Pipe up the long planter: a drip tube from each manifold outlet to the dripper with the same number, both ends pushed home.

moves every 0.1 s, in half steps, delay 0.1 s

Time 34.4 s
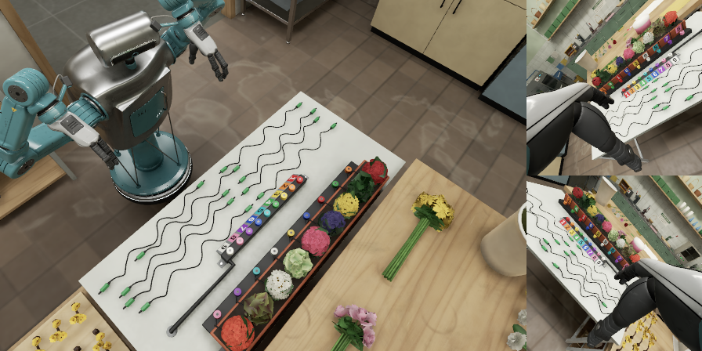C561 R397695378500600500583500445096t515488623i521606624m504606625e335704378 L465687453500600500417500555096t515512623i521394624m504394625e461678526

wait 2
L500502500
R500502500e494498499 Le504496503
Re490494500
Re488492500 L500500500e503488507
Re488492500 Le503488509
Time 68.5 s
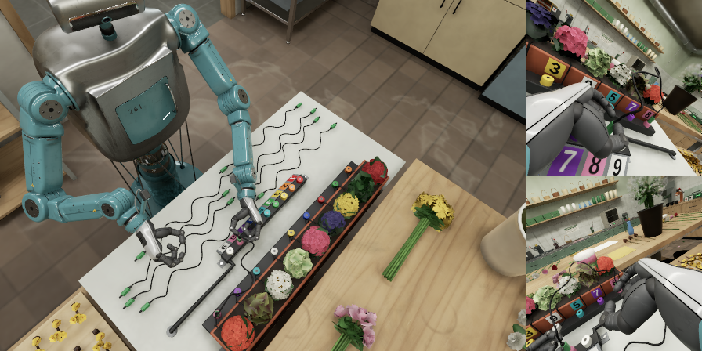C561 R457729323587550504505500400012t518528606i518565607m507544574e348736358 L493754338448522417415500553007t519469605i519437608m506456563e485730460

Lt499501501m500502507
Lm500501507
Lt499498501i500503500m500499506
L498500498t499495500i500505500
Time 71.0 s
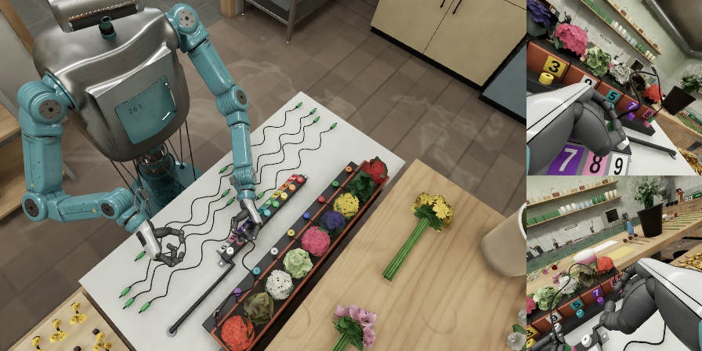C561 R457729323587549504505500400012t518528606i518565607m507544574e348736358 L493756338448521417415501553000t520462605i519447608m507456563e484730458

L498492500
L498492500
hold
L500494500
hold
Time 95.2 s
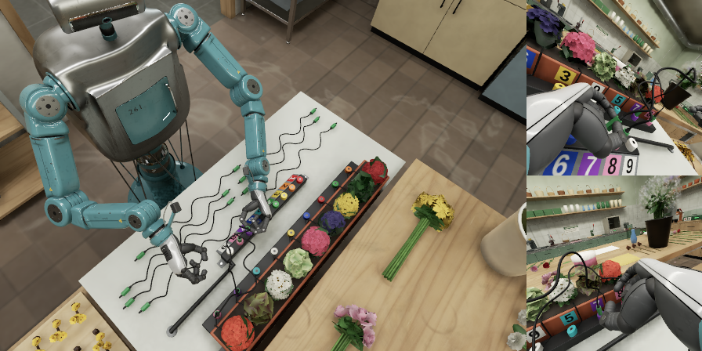C561 R472732312580560498507488401012t518528606i517566608m506544574e366734354 L499753345441522422420497560001t519465606i519443607m507455563e496722464

R465492517499468522500
R467492517499468522500
R467490517497468520500
R467490519497468520500
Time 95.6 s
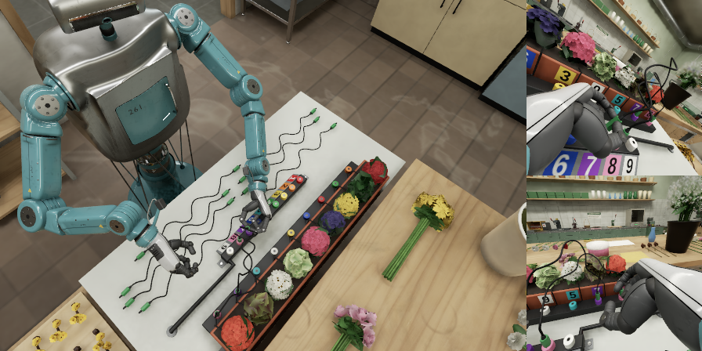C561 R464731316568572514531489406012t518528606i517566608m506544574e356724345 L499753345441522422420497560001t519465606i519443607m507455563e496722465

R469492519499468520500
R476492514499472518500
R480496511498480514500
R489498506499488508500
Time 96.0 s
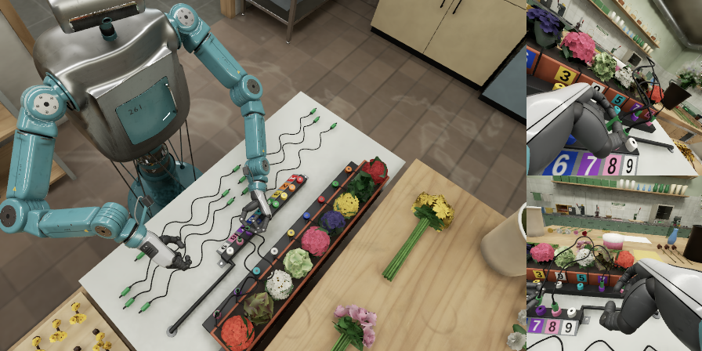C561 R457729320553581525552493415012t518528606i517566608m506544574e350716340 L499753345441522422420497560001t519465606i519443607m507455563e496722465

hold
hold
hold
hold
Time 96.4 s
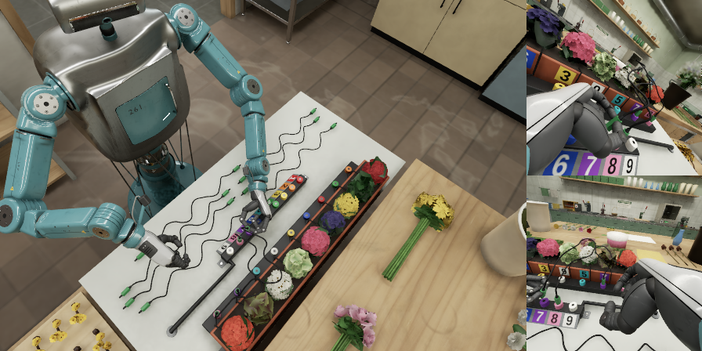C561 R456729321550582527555494417012t518528606i517566608m506544574e349714339 L499753345441522422420497560001t519465606i519443607m507455563e496722465

hold
L498508498497502495500
L498516498495504491500
L498518498
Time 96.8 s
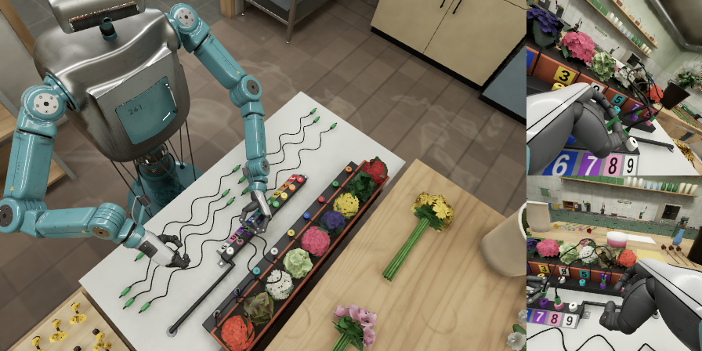C561 R456729321550582527555494417012t518528606i517566608m506544574e349714339 L499754345441522422420499560001t519465606i519443607m507455563e495723464

L500516500498500498500
L503512505
L507510509
L508512511
